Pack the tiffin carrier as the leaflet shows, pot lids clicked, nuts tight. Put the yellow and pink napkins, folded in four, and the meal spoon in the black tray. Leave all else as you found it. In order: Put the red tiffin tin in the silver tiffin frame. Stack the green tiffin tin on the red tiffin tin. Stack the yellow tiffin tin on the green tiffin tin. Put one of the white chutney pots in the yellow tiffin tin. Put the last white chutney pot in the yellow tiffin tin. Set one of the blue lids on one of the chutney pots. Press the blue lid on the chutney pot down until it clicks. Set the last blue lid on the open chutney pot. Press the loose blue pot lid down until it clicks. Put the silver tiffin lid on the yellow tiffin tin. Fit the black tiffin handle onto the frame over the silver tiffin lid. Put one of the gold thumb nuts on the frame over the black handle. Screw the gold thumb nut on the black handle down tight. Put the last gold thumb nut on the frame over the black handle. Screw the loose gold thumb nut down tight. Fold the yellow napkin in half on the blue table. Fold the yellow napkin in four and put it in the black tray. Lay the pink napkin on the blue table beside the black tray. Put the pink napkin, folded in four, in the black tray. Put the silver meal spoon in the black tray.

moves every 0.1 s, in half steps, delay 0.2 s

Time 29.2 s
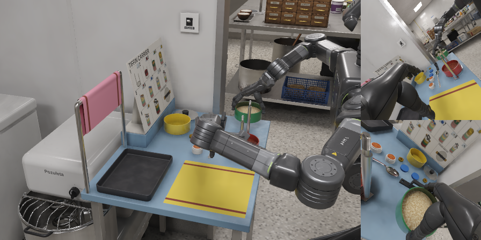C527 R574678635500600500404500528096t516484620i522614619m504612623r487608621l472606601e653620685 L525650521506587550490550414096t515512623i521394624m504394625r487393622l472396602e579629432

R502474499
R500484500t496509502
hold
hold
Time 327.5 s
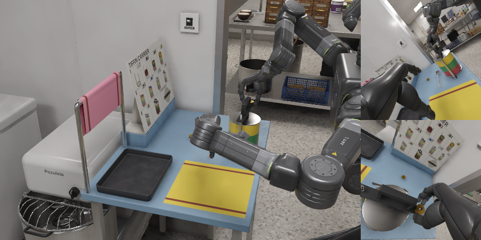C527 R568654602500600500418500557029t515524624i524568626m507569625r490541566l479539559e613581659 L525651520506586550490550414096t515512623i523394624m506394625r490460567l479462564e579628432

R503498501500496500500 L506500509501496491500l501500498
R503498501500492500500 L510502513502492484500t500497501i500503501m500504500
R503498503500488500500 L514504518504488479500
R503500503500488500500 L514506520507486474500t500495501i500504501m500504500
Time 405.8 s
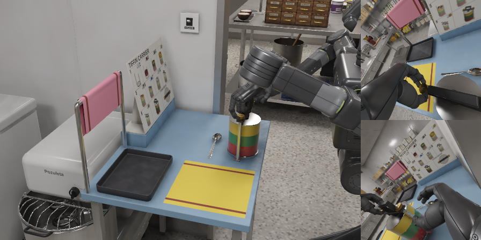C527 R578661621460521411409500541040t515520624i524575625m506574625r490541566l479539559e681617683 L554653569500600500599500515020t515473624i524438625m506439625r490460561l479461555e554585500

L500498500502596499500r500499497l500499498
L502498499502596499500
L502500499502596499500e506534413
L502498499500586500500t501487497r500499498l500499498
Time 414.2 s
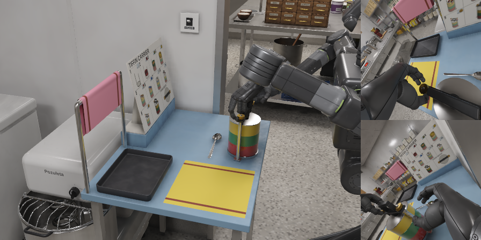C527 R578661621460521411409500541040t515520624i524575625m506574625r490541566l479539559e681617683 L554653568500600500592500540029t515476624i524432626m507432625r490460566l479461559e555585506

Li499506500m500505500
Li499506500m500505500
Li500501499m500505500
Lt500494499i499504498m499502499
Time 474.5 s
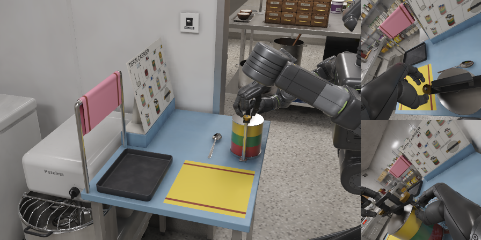C527 R569669603461514409408500540005t515536624i523555626m506557626r490543556l478542551e672647679 L560651567500600500599500511029t515475625i524431625m507431625r490460566l478461559e556581500

L499512498500490500500
L499508498500492500500
hold
hold
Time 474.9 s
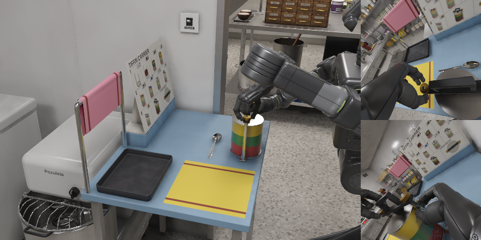C527 R569669603461514409408500540005t515536624i523555626m506557626r490543556l478542551e672647679 L560654567500600500598500519029t515475625i524431625m507431625r490460566l478461559e555583503

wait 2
Lt500497500i500502500m500503500
Lt500495500i500504500m500505500
Lt500495500
Lt500499500i500504500m500505500
Li500499500m500505500
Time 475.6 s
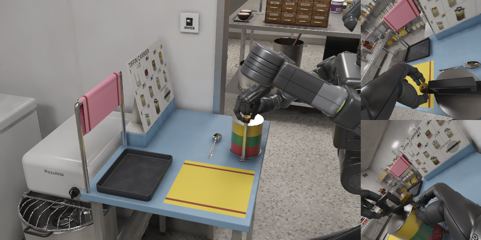C527 R569669603461514409408500540005t515536624i523555626m506557626r490543556l478542551e672647679 L560654567500600500598500520024t515473625i524433625m507435625r490460566l478461559e555583503

Lm500505500
Lt500497499i499501500m500501500
Lt502482495i499509498m499506497r500500499l501500499
Lt503471490i498514496m499511494r500500497l501500497
Lt502475492m499510495
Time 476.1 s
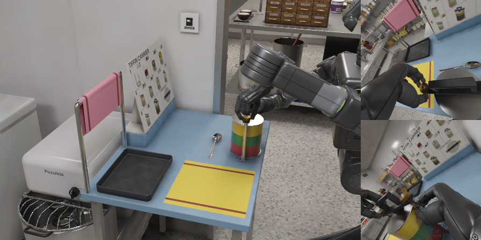C527 R569669603461514409408500540005t515536624i523555626m506557626r490543556l478542551e672647679 L560654567500600500598500520022t515473625i524434625m507439626r490460566l478461559e555583503

L499498498500502500500t502473490i498514496m500511495r500500497
L499498498500516500500t503470487i498517494m500512494r500500497l501499497
L499498498500530500500t503467485i497519493m499513493
L499498498502542499500t503464483i497521492m499515492r500500497e500500461
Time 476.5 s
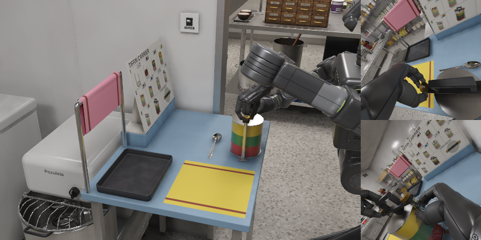C527 R569669603461514409408500540005t515536624i523555626m506557626r490543556l478542551e672647679 L560654567500600500598500518018t516470624i524434625m506441624r490460562l479461556e555583502

L500498500502544499500r500499497l500500498
L500498500500530500500i497523492m500512494l500500498
Lt508468485i496525490m499511494r500499497
Lm499511495l500499498
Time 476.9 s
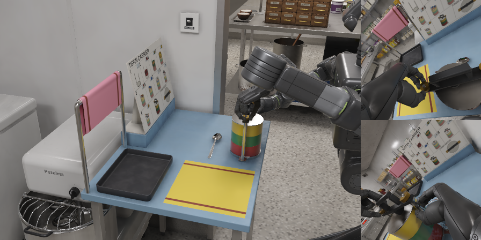C527 R569669603460514409408500540004t515536624i523555626m506556625r490543556l478542551e672647679 L559654566500600500600500491011t512465622i525433625m507445623r490460559l479460553e554583494

hold
hold
Rt501510497i499494498m500495498 Lt504483494i496513496m499505497
Rt500499500i500500501m500499500 Lt499500500i499500500m499500500l500501501
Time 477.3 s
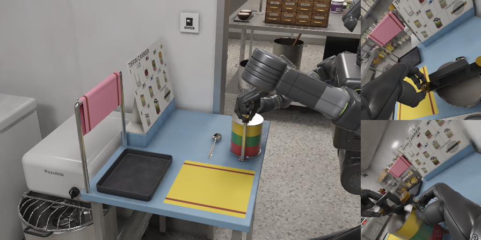C527 R569669603460514409408500540004t515536624i523554626m506556625r490543556l478542551e673647679 L559654566500600499599500489011t513466623i527434625m507445623r490459557l478459551e555583494

Ri500501500m500501500 Lt500501500i500499500m500499500
Rt500499500i500502500m500502500 Lt500501500i501499500m500498500
Rt500498500i500502499m500502500 L503498501502500499500t500501500i500499500m501498500
Rt500497500i500503500m500503500 Lt500502500i500498500m500497500
Rt500490501i500510500m500509500r500500503l500500502 Lt501509500i499492499m500487500r500501502l501500502
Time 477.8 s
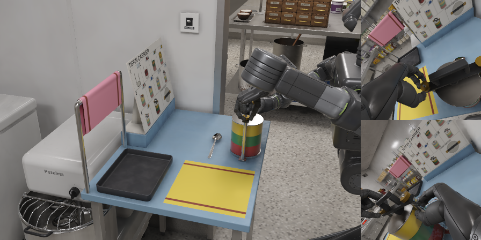C527 R569669603460514409408500540008t514534624i523557626m506558626r490543556l478542551e672647679 L559654567500600500599500489016t512468623i527431626m507443624r490459557l478460552e555583494

Rt501482501i500515500m500513500r500499504l500499503 Lt502512501i498488499m500480501r500501506l501501505
Rt501480500i500515500m500513500r500498507l501498506 Lt502510501i498493500m499480501
Rt501490500 Lt502506501i498500500m499492501
Rt500500499i500504500r500500504l500500503 Li499504500m500501500r500500502l500500502
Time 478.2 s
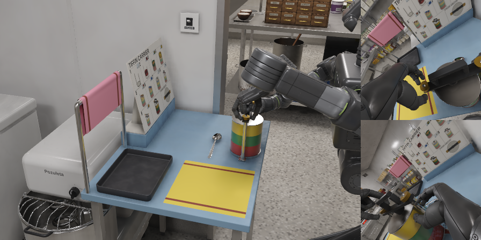C527 R569669603461514409408500540037t515519625i523571626m507571626r490541560l478540554e672647679 L560654567500600500599500489041t514478624i525421625m507424624r490460562l479461556e554583494

Rt500504500r500500502l500500502 Li499504500m500504501r500500502l500500502
Rr500500502l500500502 Lr500500502
Rl501499502 Lr500500502l500500502
Rr500500502 Lr500500502
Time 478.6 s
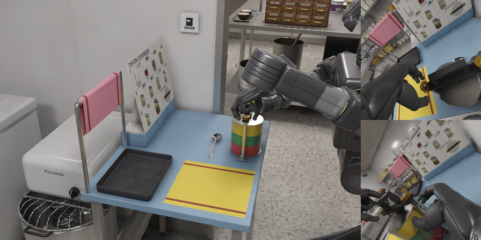C527 R569669603461514409408500540041t515519624i523575626m507574626r490541565l478539559e672647679 L560654567500600500599500489041t515481624i524426625m506425626r490460565l478461559e554583494

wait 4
R499498496
hold
hold
hold
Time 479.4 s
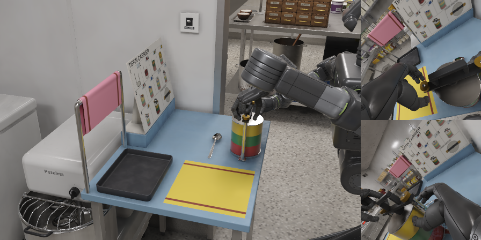C527 R569669603461514409408500540041t515519624i523575626m507574626r490541566l479539560e672647679 L560654567500600500599500489041t515481624i524426625m506426626r490460566l478461560e554583494

R499498498500498500500 L498498501500498500500
R500498500500496500500 L496498501500496500500
R500498500500494500500 L497500503500494500500
R501498497500494500500e517530484 L497500503500490500500t500499500m500501500
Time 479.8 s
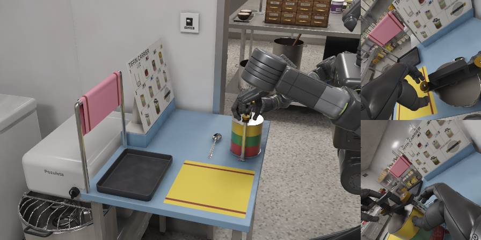C527 R569669603461514409408500539041t515519624i523575626m507574626r490541566l479539560e673648679 L559654567500600500599500490041t515481624i524426625m506426626r490460566l478461560e554583495

R497498493500492500500e526564464 L497498503500484500500i500501500
R500498500500492500500e540588443 L498498501500480500500t500498500i500502500m500502500
R501500508502494499500e536572449 L500498500500476500500t501492499i500503500m500504499r500500499l501500499
R503500507502496499500e518540469 L499500498500470500500t500498500i500501500m500502500r499500500l501500500
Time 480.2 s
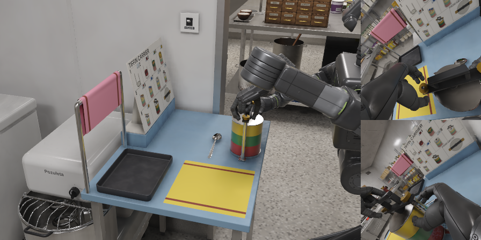C527 R569669602466513407406500534041t515519624i523575626m507574626r490541566l479539560e678659672 L559654569500600500600500498039t515480625i524426625m506426626r490460566l478461560e555583499

R501498502501496502500e505520485 L499498498500470500500t501493499i500503500m500504499r500500499l500500499
R500498500500494500500e502516488 L499500498500474500500t501490498i499506499m500506499r500500497l500500498
Re499510492 L499498498500482500500t500501500i500501500m500499500r500500501l500500501
R499496498500498500500 L499498498500486500500t499504501m500498501l500500501
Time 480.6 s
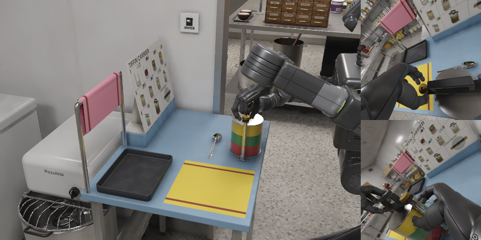C527 R570669604470514406405500531041t515519624i523575626m507574626r490541566l479539560e681666667 L559654569500600500598500519030t515475624i524429625m506430625r490460565l479461559e555583504

Lt500505501r500500502
Lm500499500
Lt500501500
R499498498
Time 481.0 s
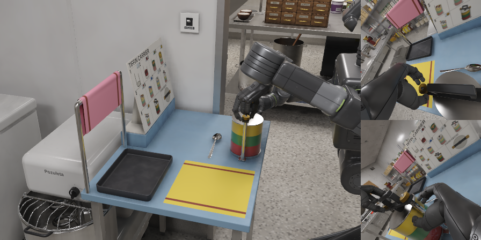C527 R570669604471514405404500529041t515519624i523575626m507574626r490541566l479539560e681666667 L559654569500600500596500527033t515478625i524430625m506430625r490460566l478461560e555583506

hold
Rt500505500i500494500m500494500 Lt500494500i500504500m500504500
hold
Ri500494499m500494499 Li500504500m500504500
Rt500504500i500493499m500494499 Lt500499500i500504500m500505500
Ri500494500m500495500 Li500504500
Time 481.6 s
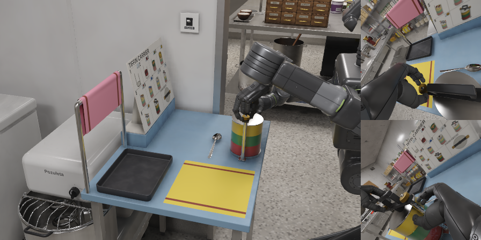C527 R570669604471514405404500529030t515523624i523569626m506569625r490541566l479539560e681667667 L559654569500600500596500527025t515474625i524433625m506433625r490460566l478461560e555583506

Rt500504500m500496500 Li500505500m500505500
Rt500504500i500496500m500496500 Li500499500m500502500
Rt500504500i500495500m500495500 Lt501488497i499504499m500504498r500500499l501500499
Rt500504500i500495500m500495500 Lt502477493i498509497m500508496r500500497l501500497
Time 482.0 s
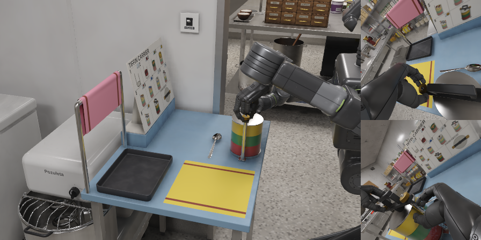C527 R569669604471514405404500529021t515527624i523563625m506563625r490541566l479539560e681667667 L559654569500600500596500527023t515474625i524436626m506437625r490460566l478461560e555583506

Rt499504500i500495500m500495500 Lt502477493
Rt499504500i500494500m500495500 Lt502480494i499509497r500500497
Rt500505500i500499500m499500500 Lt502480494i499510497m499508497r500500497l501499497
R500498496500498500500t500505500m500501499
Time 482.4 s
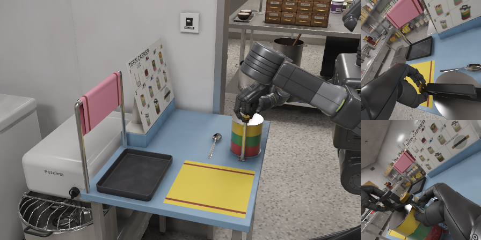C527 R569669604471514405404500529011t515532624i524557626m507558626r490541566l479539560e680667667 L559654569500600500596500527020t515472624i523437625m506438625r490460563l479461557e555583506

Rt500504499i499495499m500496499 Lt502478493m500509497r500500497
Rt501513495i498489496m500490496r500500498l500501498 L499498496t502476492i498511496m500509496r500500497l500500498
R499498498t503522491i497484494m499485494r500500497l501500497 Ll500500498
Rt503526489i497483493m498484492l501500497 Lt503474491i498512496m500510496r500499498l500500498
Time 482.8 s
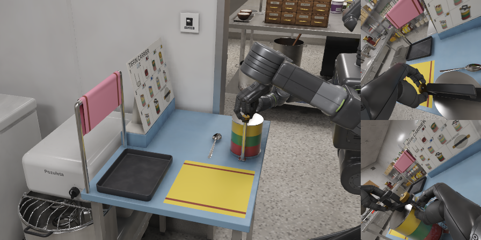C527 R569669604472514405404500528007t515535624i524556626m507558626r490541566l479539559e680667666 L559654569500600500596500527019t515472624i524437625m506438625r490460560l479460554e555583505

Rt503526489r500500497l501500497 Lt503471489i498513496m500511495r500499498l500499498
Rr500500497
Rm501486493l500500498 Lr499499499
Ri495486494r500500497l500500498 Ll500499499
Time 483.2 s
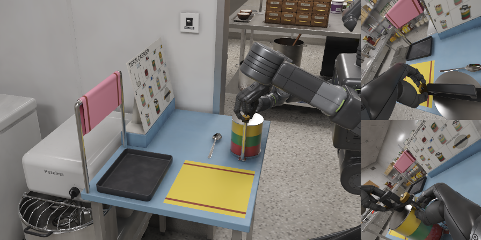C527 R569669604472514405404500528005t515535624i525554625m503556625r490541562l479539555e680667666 L559654569500600500596500527019t515472624i524438625m506439625r490459557l479459552e555583505

L499498498500504500500t503468487i497514495m499512494r500498499
Rr500501497l500501498 L499498498500522500500t504466485i497516494m499514493
L499498498500544500500t504465485
L499498498500556500500
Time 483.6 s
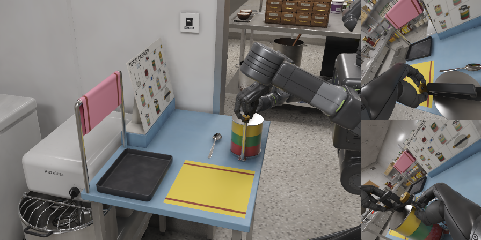C527 R569669604472514405404500528005t515535624i524555626m505556625r490541559l479540553e680667666 L559654569500600500598500521018t516471624i524437625m506439624r490458556l478459551e555583504

Rr500501498l500501499 L497498499501556502500m500513494r499499500e496504448
L498498501503536501500t498466485
hold
L499498503500504500500t494466485m500511495
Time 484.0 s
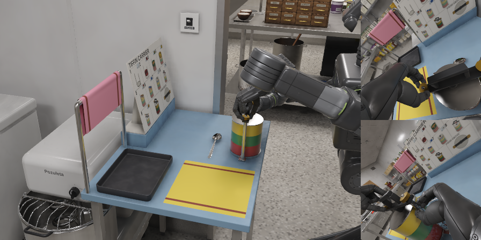C527 R569669604472514405404500528005t515536624i524555626m505556625r490542557l478541552e680667666 L559654568500600500599500487017t522471624i524437625m505441624r490457556l478459551e554584495

hold
Lt492466485
L499498503500512500500t493464483i497518493m500512494
L499498503500530500500t492463483m500513494
L501498502502534499500
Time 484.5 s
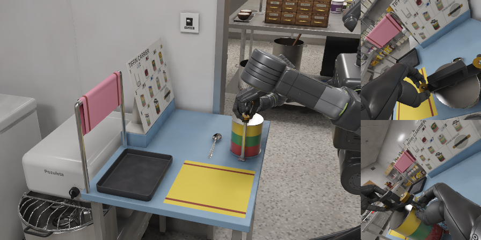C527 R569669604472514405404500528005t515536624i524555626m505556625r490542556l478541551e680667666 L559654568500600500599500485017t522470624i524437625m505440624r490457556l478459551e554584494

L502498499502520499500t491464483i498519492m501514493
L501498497500508500500
hold
Lt489465483i497519493
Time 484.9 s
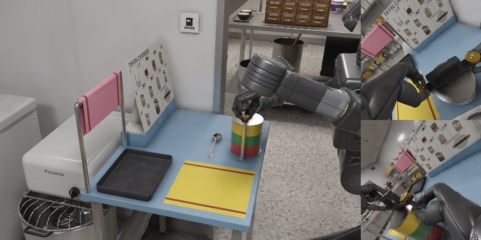C527 R570669604472514405404500528005t515535624i523554625m505556625r490542556l478541551e681667666 L559654569500600500595500469016t522469624i524437625m505440625r490457556l478459551e554586490

L501498497500504500500
L501498497500520500500
L501498497500536500500t487465483
L501498497502530499500
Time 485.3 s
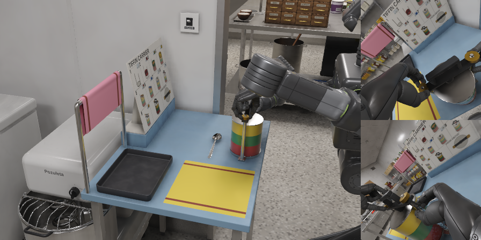C527 R570669604472514405404500528005t515535624i523554625m505556625r490542556l478541551e681667666 L559654569500600500593500464016t522469624i525437625m505439625r490457556l478459551e554586488

Rt502527489r500501499l500501499
hold
Li496516493m500518491
hold
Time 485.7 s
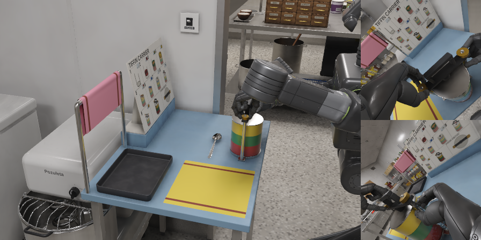C527 R570669604472514405404500528005t514534624i523554625m505555625r490543556l478542551e680667666 L559654570500600501588500453015t521468624i525439625m505437625r490457556l478459551e553588485

L500498494500508500500t490462479i496518492m500522489
L499498492500516500500t491461478i496519492m500522488e505498481
L497498493499522498500t491461478m500523488
L497498493499522498500m499522489
L500498494500518500500i494517492m497520490
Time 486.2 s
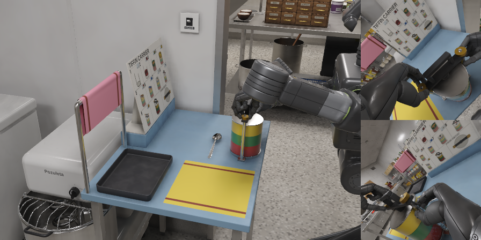C527 R570669604472514405404500528005t514534624i523554625m505555625r490543555l478542551e680667666 L559654569500600500584500446015t522468624i526440625m508436625r490457556l478459551e554588482

L500498496500512500500
hold
Lt489462479i496520491m499524487
hold
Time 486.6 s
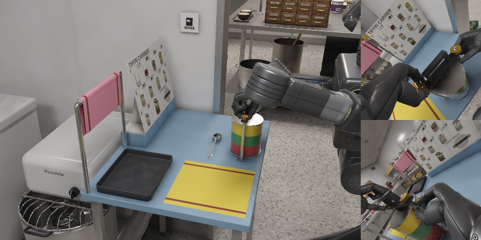C527 R570669603472514405404500528005t514534624i523554625m505555625r490543555l478542551e680667666 L559654569500600500580500440015t521466623i524438625m505436625r490457556l478459551e554589480

Rt502528488m500488494 Lt491460477i497523491m499526486
L497498493500510500500t493457474i497524489m500528484
L497498493500520500500i496522490
L499498492499524498500t492456473i494520491m498527485
L499496492499522498500
